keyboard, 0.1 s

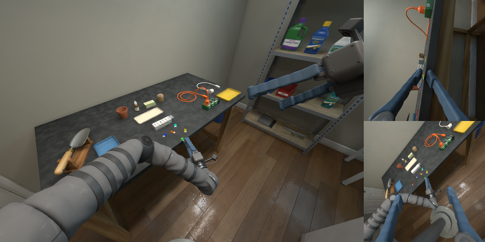R 237 181 302, -46 73 50, 89 41 22, 124. L 28 574 486, -34 0 94, -1 100 0, 13. Camera 1435, 0 65 76, 100 0 0

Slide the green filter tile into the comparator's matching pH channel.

L> w1
